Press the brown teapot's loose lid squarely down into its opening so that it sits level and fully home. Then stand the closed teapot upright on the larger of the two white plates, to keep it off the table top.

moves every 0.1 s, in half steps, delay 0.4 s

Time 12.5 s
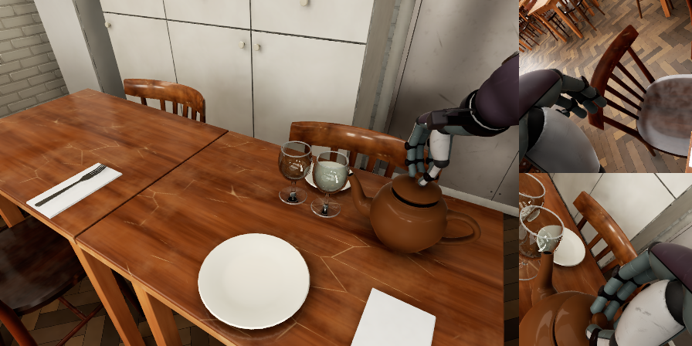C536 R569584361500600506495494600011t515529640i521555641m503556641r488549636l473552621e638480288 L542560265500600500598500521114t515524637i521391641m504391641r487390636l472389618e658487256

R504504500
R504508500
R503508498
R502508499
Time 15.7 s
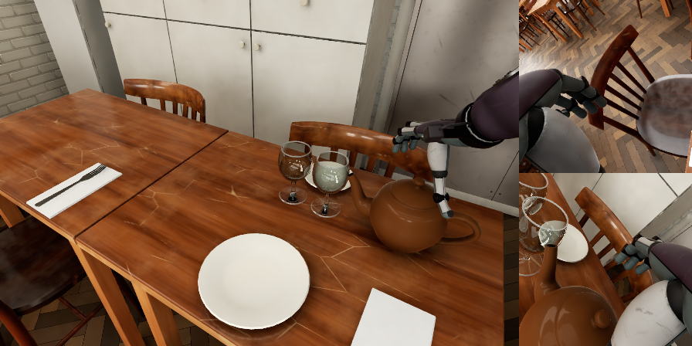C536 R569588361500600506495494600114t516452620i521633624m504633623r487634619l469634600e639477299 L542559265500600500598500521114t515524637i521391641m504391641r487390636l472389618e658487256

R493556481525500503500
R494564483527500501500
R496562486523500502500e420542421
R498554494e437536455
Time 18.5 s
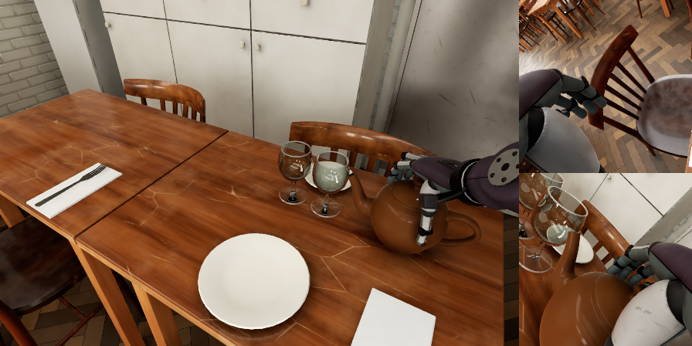C536 R566599356498597526493474596114t515480639i521613637m504619634r487618631l472612617e627482295 L542559265500600500598500521114t515524637i521391641m504391641r487390636l472389618e658487256

Rt500503500i500490502m500489505r500489504l500494502
Ri500489501m500488503r500489502l500499499
Rm500490501r500493501l500503497
Rt500512503i500494501m500499501r500494501
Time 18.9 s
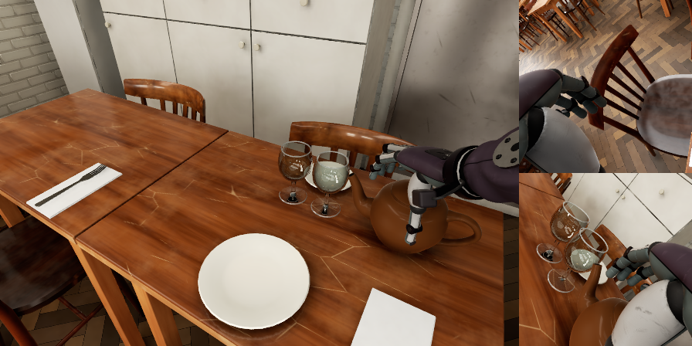C536 R552590347495597526482474595114t515479639i521612639m504617636r487616632l472607620e631480296 L542559265500600500598500521114t515524637i521391641m504391641r487390636l472389618e658487256

Rt500492498i500508500m500506500r500506500l499510495
Rt500480492i500522493m500517494r501515496l498515493
Rt498470486i500529485m500524485r500530483l497522486
Rt500475482i500519487m500518487l497522482
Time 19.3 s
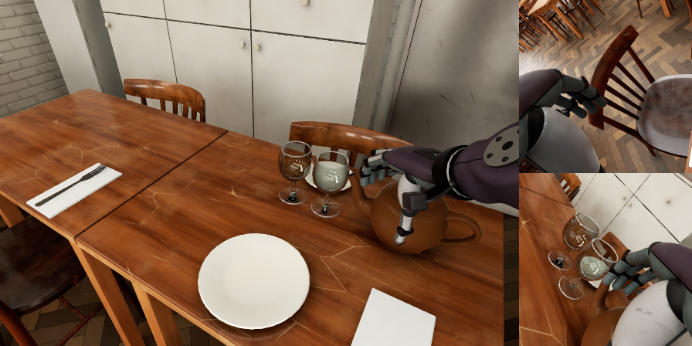C536 R549589346494597526479474594101t515485639i521600641m504602641r487603636l473601622e629481295 L542559265500600500598500521114t515524637i521391641m504391641r487390636l472389618e658487256

Ri500513490m500512491
Rt501494493m500507495r500505496l499507494
Rt501498498r500502499
Rt500499500
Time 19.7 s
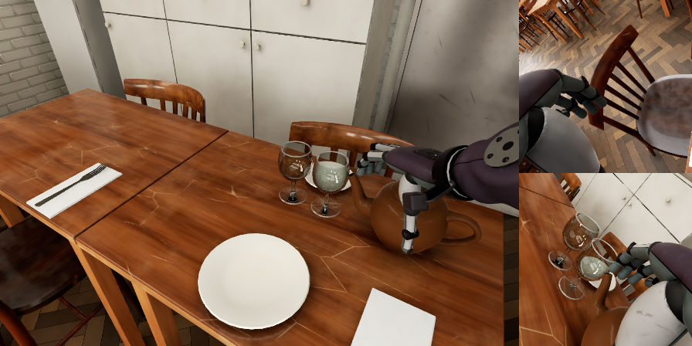C536 R549589346494597526479474594114t514462630i521624630m504624630r488626625l470623610e629481295 L542559265500600500598500521114t515524637i521391641m504391641r487390636l472389618e658487256

hold
R506498501500502500500
R519498507500504500500
R540498517500510500500
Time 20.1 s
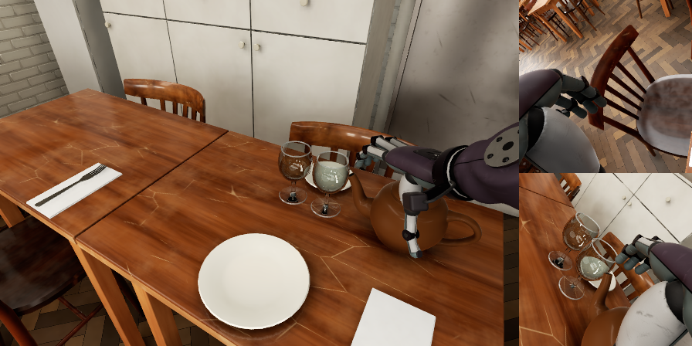C536 R549589346494597526479474594114t516452620i521633624m504633623r487634619l469634600e629481295 L542559265500600500598500521114t515524637i521391641m504391641r487390636l472389618e658487256

R566500529500516500500
R585508540500520500500
R589530545500520500500
R575552547500518500500
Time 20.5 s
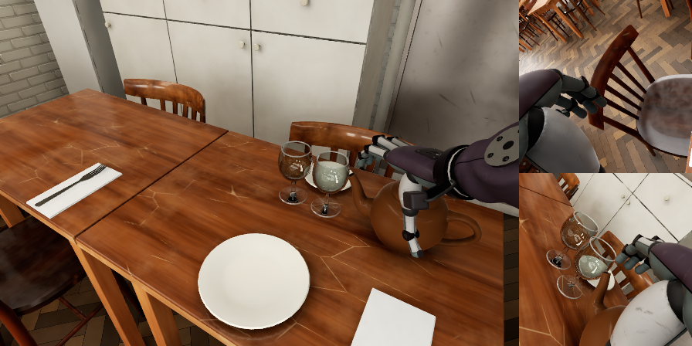C536 R550589347495597526481474595114t515452620i521633624m504634623r487634619l469634600e629481295 L542559265500600500598500521114t515524637i521391641m504391641r487390636l472389618e658487256

R549568540
R524570530500506500500
R509562518
R505548511e450526482
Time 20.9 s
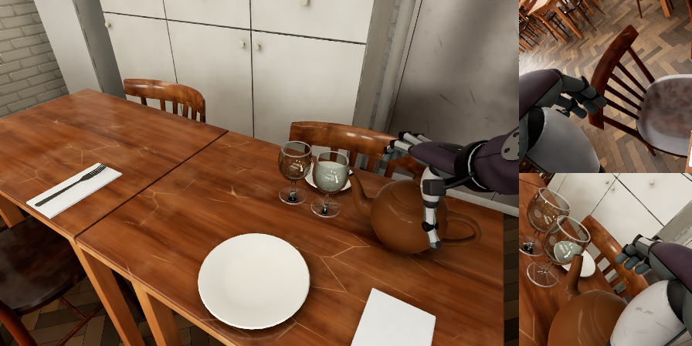C536 R563592353497597526491474596114t515452620i521633624m504634623r487634619l469634600e633479298 L542559265500600500598500521114t515524637i521391641m504391641r487390636l472389618e658487256

R503528505e471516492
hold
hold
hold
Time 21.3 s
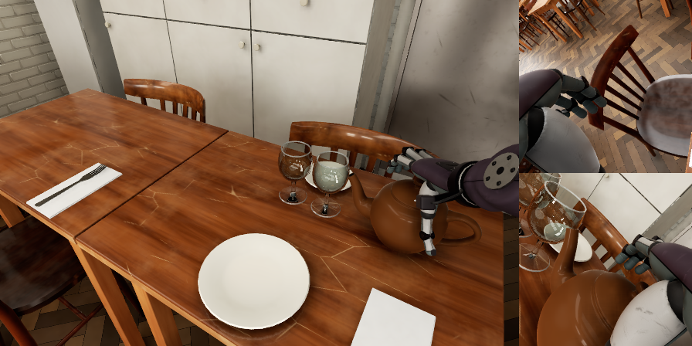C536 R567604358498597526495474596114t515452620i521633624m504634623r487634619l469634600e625483293 L542559265500600500598500521114t515524637i521391641m504391641r487390636l472389618e658487256

Rt500501501i500498502m500498502r500497502l501498502
Rt500510509i500488510m500488510r500487510l502489510
Rt500511510
Rt500509507i500487509m500488509r500488509l501490509
Rt500504503i500487508m500488508r500488508l501489508
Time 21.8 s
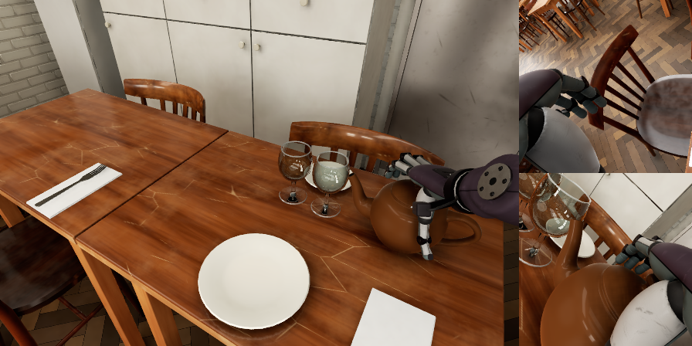C536 R567606359498597526495474596114t515452620i521633624m504633623r487634619l469633600e621485292 L542559265500600500598500521114t515524637i521391641m504391641r487390636l472389618e658487256

Rt500503502i500488507m500497502r500488507l501489508
Rt500501501i500497500m500498499r500498500l501496503
Rt500508503i499491500m500495499r501495501
Rt500519507i499484501m500491500r501493501
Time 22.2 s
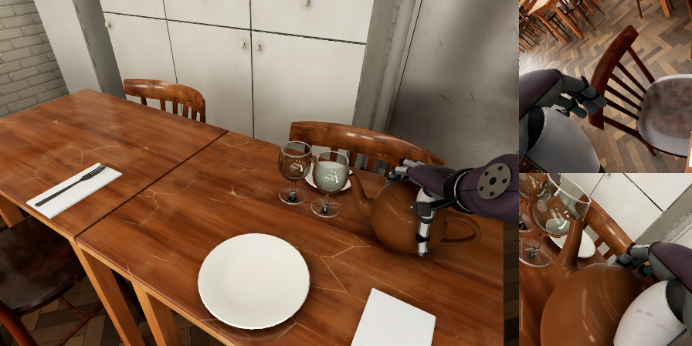C536 R567606359498597526495474596114t515463630i521619635m504621634r487620630l471621612e621485292 L542559265500600500598500521114t515524637i521391641m504391641r487390636l472389618e658487256

Rt500521508i499483503m500491501r500495501
Rt500522508i499476506m500484505r500495501l500497502
Rt500527508i499476506l501495503
R502500496t500528508i499475505m500484504l501494503
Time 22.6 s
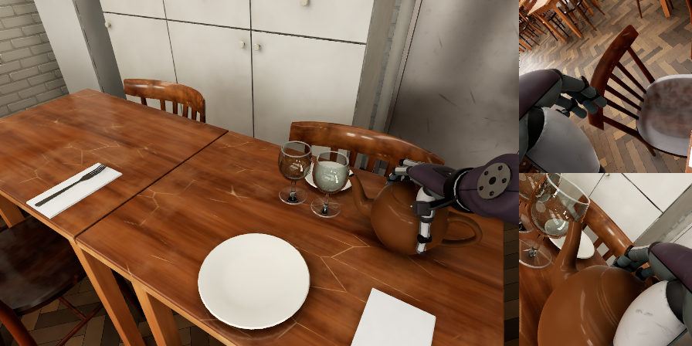C536 R567606359498596526495474596114t515469633i521614637m504617635r487615633l472613617e621485292 L542559265500600500598500521114t515524637i521391641m504391641r487390636l472389618e658487256

Rt500528508
Rm501483503r501494501
hold
hold
hold
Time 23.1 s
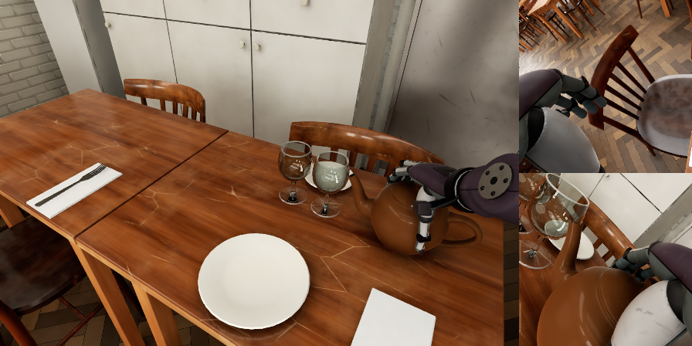C536 R567606359498596527495473596114t516471635i521613639m504615638r487615633l472608620e621485291 L542559265500600500598500521114t515524637i521391641m504391641r487390636l472389618e658487256

R502488492
R501470483497498499500
R493448471500496500500
R482428461500492500500t496527507
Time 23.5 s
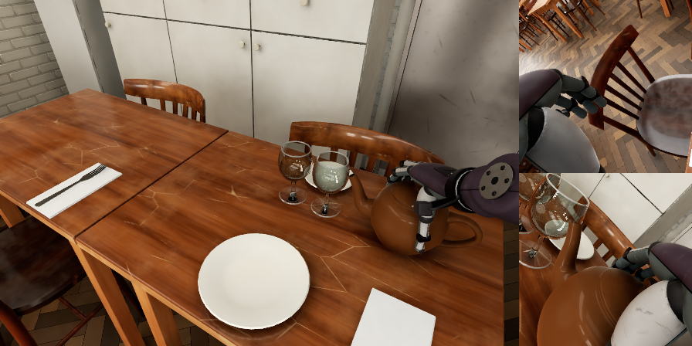C536 R567605359498596527494473596114t516471635i521613639m504616638r487615633l472607620e622485291 L542559265500600500598500521114t515524637i521391641m504391641r487390636l472389618e658487256

R462424456500490500500
R445432455500488500500
R422446457502484499500
R408458457502478499500t495527507i499474504m501483501r501493502
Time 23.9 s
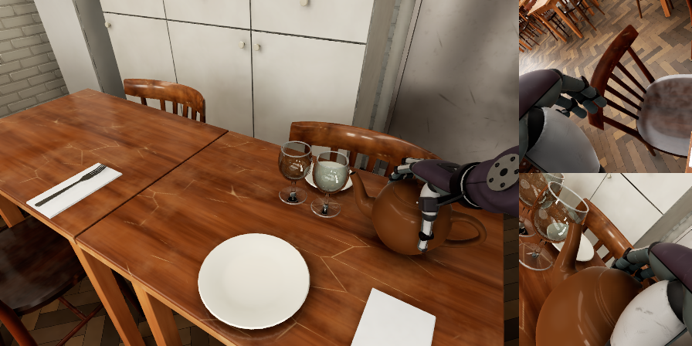C536 R567601356498597526493474596114t518471635i521613639m504615639r487614633l472607620e626483293 L542559265500600500598500521114t515524637i521391641m504391641r487390636l472389618e658487256

R397468462500476500500
R392478465501474502500e455520489
R389486469501476502500e445522500
R388492470501478502500t494527507m501484501r501492502e439524513
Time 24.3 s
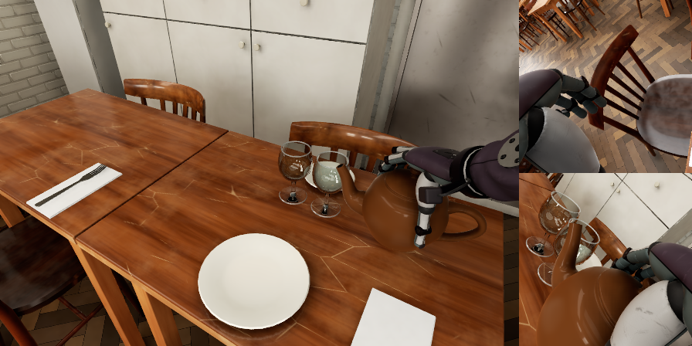C536 R556591349496597525486474596114t518471636i521613639m504616639r487614633l472607620e632480297 L542559265500600500598500521114t515524637i521391641m504391641r487390636l472389618e658487256

R386494471499480503500e436528527
R386496471499480503500e436530527
R387496473499478503500e437534524
R387500473501476502500e435536525
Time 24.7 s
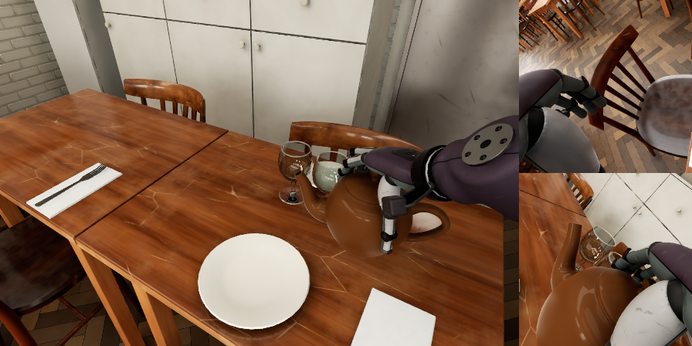C536 R538588344493597525472474592114t517471635i521613640m504615639r487614634l472607620e625483295 L542559265500600500598500521114t515524637i521391641m504391641r487390636l472389618e658487256

R388504475501474502500e438540526
R390510473499472503500r501491502e438544519
R398522475499480503500e434552509
R411530477499488503500e433558503
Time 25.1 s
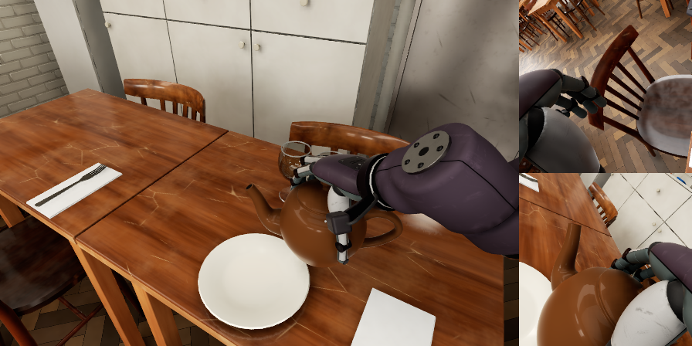C536 R518589339490597524461474589114t515471635i522612640m504615639r488615634l472607620e614488299 L542559265500600500598500521114t515524637i521391641m504391641r487390636l472389618e658487256

R437536484e444552498
R465536490e462538496
R487522494
hold
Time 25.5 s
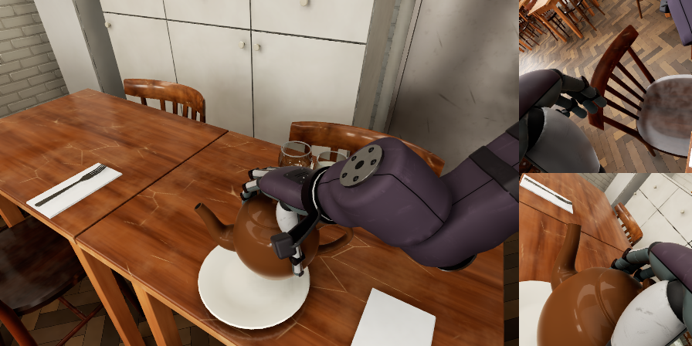C536 R499592335487597522450475583114t515471635i522612640m504615639r488614634l472607620e603495302 L542559265500600500598500521114t515524637i521391641m504391641r487390636l472389618e658487256

hold
hold
Rt497528507i498475503m502485501r500490502
R504498500
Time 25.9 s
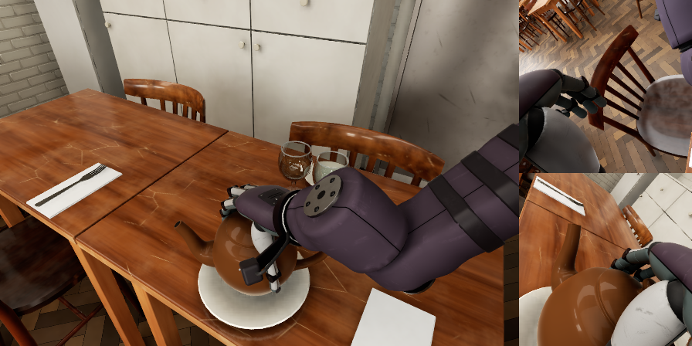C536 R493599334487597522449475582114t515471635i522612640m504615639r488614634l472607620e596502302 L542559265500600500598500521114t515524637i521391641m504391641r487390636l472389618e659487256

R503502498e493506507
R503508498e491508508
R502508499
R502508499
R503508498
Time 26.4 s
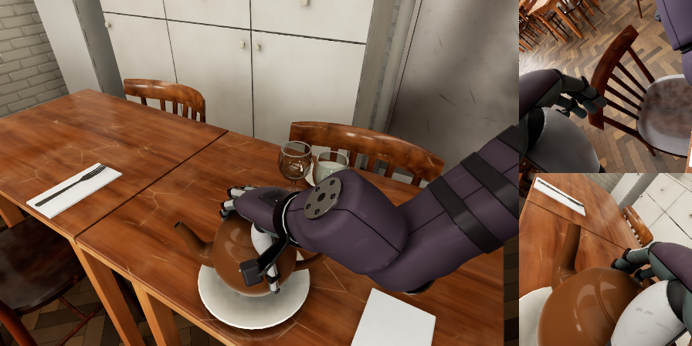C536 R493599334486597522449474582114t516471635i522612640m504616639r487614634l472607620e596502301 L542559265500600500598500521114t515524637i521391641m504391641r487390636l472389618e659487256

R503508498
R503508498
R502508499e491508508
R502494499e497502499
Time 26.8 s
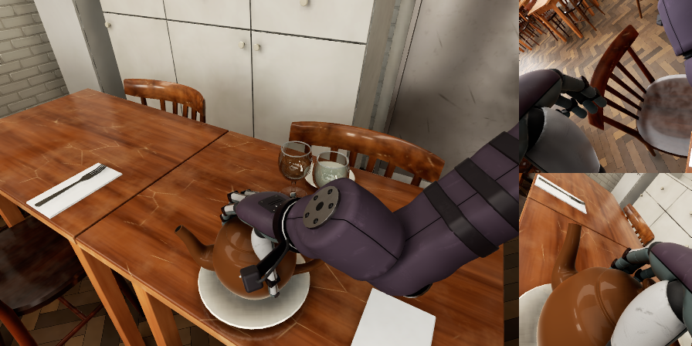C536 R492602334486597522449474582114t516471636i522613640m504616639r487614634l472607620e595503302 L542559265500600500598500521114t515524637i521391641m504391641r487390636l472389618e658487256

hold
Rt496527507r501489503
hold
hold
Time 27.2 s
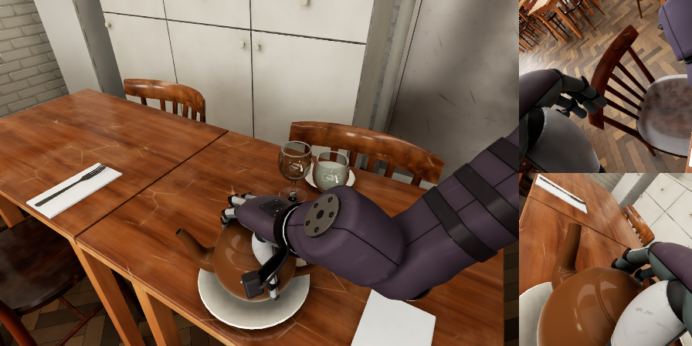C536 R493603333486596522449474582114t516471636i522613639m504616639r487615634l472607620e594504302 L542559265500600500598500521114t515524637i521391641m504391641r487390636l472389618e658487256

Rr501487503
Rt497527507i497476503m502486501r501490502
R502498499t498512504i499489502m501493500r501494501
Rt500499500i500501500m500501500r500501500
Rt500498499i500502499m500502499r500502499l500502499
Rt500495497i500504497m500504497r500504497l500503498
Rt500493496i500509493m500506494r500510493l499511494
R504498500t497494495i499508494r500507494l498515490
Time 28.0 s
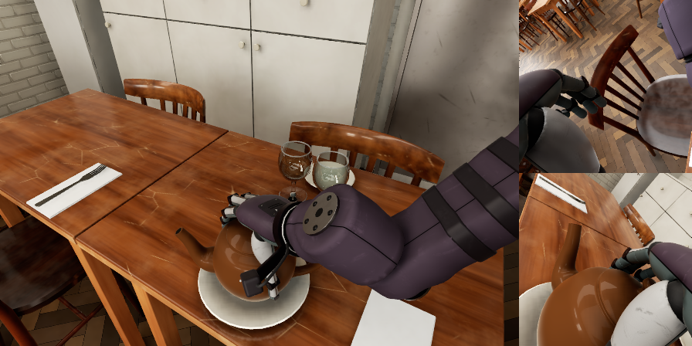C536 R492603334486597522449474582114t516471635i522614639m504617638r487615635l472607620e594504302 L542559265500600500598500521114t515524637i521391641m504391641r487390636l472389618e658487256

Rt497497498i499504497m500502498r500503497l499510493
Rt497500499r500499500
Rt502501500m500499500l499504497
Rt502501500i500499500
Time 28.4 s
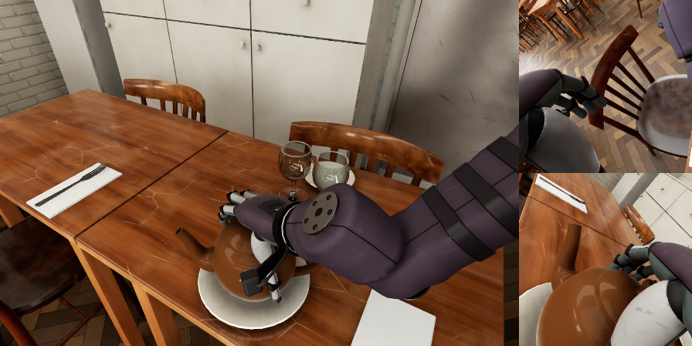C536 R492603334486597522449474582114t516464631i522621634m504622634r487623630l471616615e594504302 L542559265500600500598500521114t515524637i521391641m504391641r487390636l472389618e658487256

Re497502514
Re497502535
Re494502554
Rl500502498e492504562
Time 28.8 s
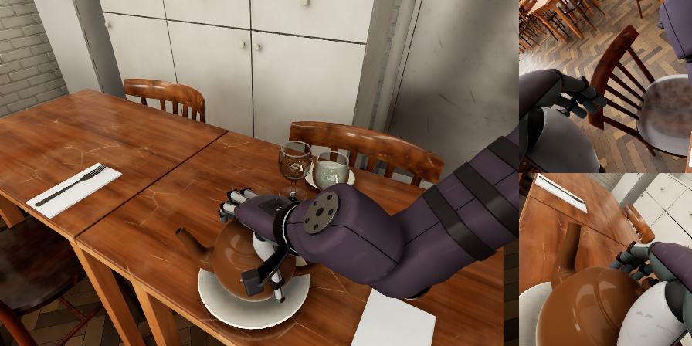C536 R493603334486597522449474582114t514463630i521623633m504623633r487623628l471620613e594504302 L542559265500600500598500521114t515524637i521391641m504391641r487390636l472389618e658487256

Re494506564
Rl500503498e494510564
Re494512561
Re494516561
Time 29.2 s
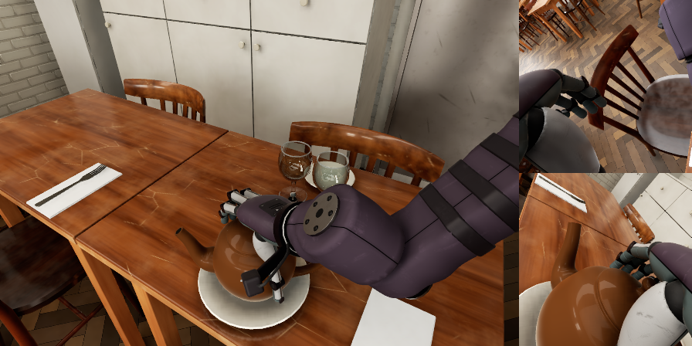C536 R493603334486597522449474582114t515463630i521622633m504622633r487623628l470621612e594504307 L542559265500600500598500521114t515524637i521391641m504391641r487390636l472389618e658487256

Re493518559
R502494499t500496496i500505496m500505496r500504496l499505496e494518556
R502480496t500489491i500512491m500511491r501507493l499511490e500508540
R506464491t502490492r501508493
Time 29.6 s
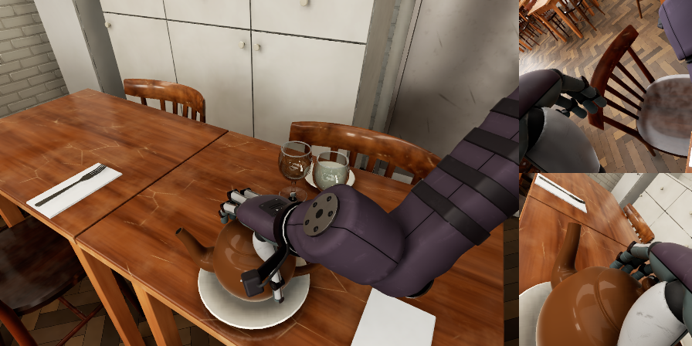C536 R493603334486597522449474582114t515463630i521622633m504622633r487623628l471622611e593505317 L542559265500600500598500521114t515524637i521391641m504391641r487390636l472389618e658487256

R513436480i500506495r500507494
R521414470t500498497
R528396458493500497500l500501499
R534390449487500491500
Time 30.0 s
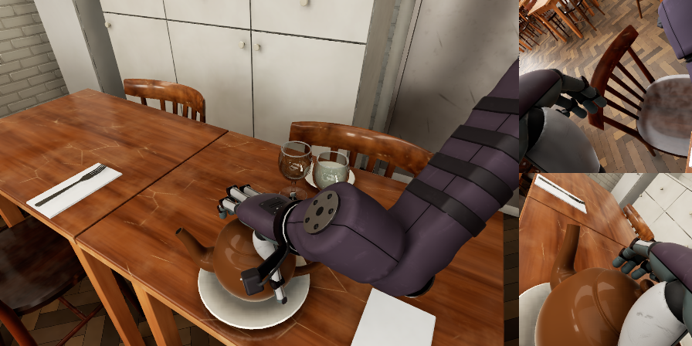C536 R493602333486597522449474582114t515455624i521630626m504630626r488628623l470630604e592507326 L542559265500600500598500521114t515524637i521391641m504391641r487390636l472389618e658487256

R537394443482500488500
R539404442481500486500
R534424449482500488500e526480507
R526444462487500491500e514492515
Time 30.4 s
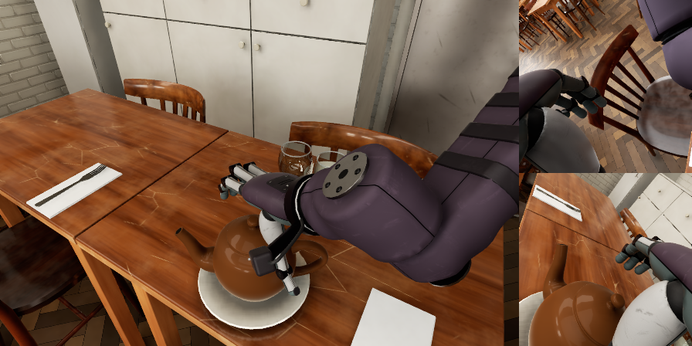C536 R496588328487597520449476582114t516452620i521634623m504633624r487634619l469633601e598502327 L542559265500600500598500521114t515524637i521391641m504391641r487390636l472389618e658487256

R516468477e504500514
R508482490496500498500
hold
hold
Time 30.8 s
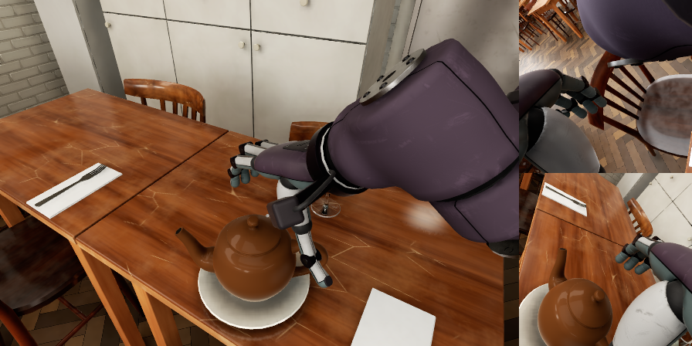C536 R502573319493599510447488584114t515452620i521634623m504633624r487634619l469633600e605495326 L542559265500600500598500521114t515524637i521391641m504391641r487390636l472389618e658487256

hold
hold
hold
hold
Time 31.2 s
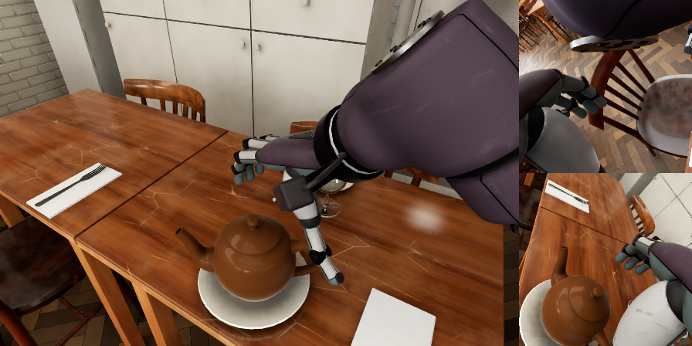C536 R503570317495600507447491585114t515452620i521634623m504633624r487634619l469633600e606495328 L542559265500600500598500521114t515524637i521391641m504391641r487390636l472389618e658487256

hold
hold
hold
hold
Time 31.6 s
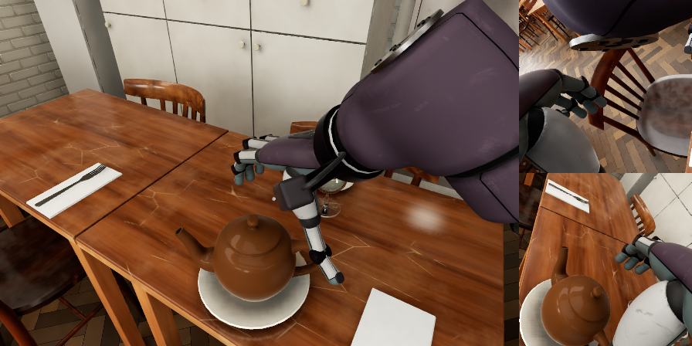C536 R503570317495600507447491585114t515452620i521634623m504633624r487634619l469633600e606495328 L542559265500600500598500521114t515524637i521391641m504391641r487390636l472389618e658487256

hold
hold
hold
hold
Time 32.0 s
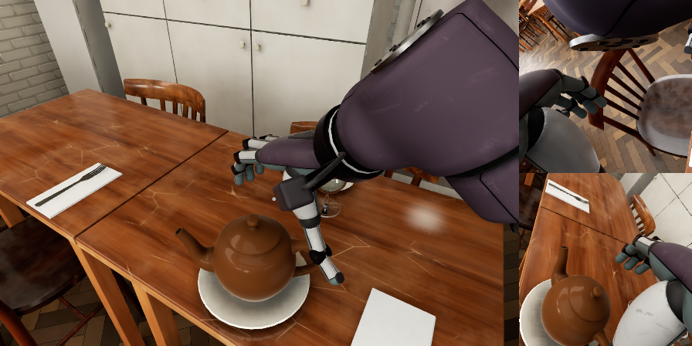C536 R503570317495600507447491585114t515452620i521634623m504633624r487634619l469633600e606495328 L542559265500600500598500521114t515524637i521391641m504391641r487390636l472389618e658487256

done
